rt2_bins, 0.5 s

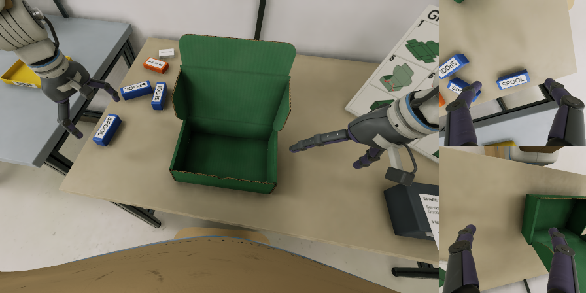R 297 -205 953, 10 25 -96, 6 97 25, 126, tips 0 -75 146, 0 74 147. L 400 337 914, 4 -4 -100, -89 45 -5, 113, tips 0 65 146, 0 -64 147. Base. Head 4 60. Camera 90 5 1328, 50 3 -87, 7 -100 0

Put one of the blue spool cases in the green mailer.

0 128 128 128 128 128 128 0 128 128 128 128 128 128 142 147 121 134 137 184 26 128 128 128 128 128 128 128 128 128 128 128
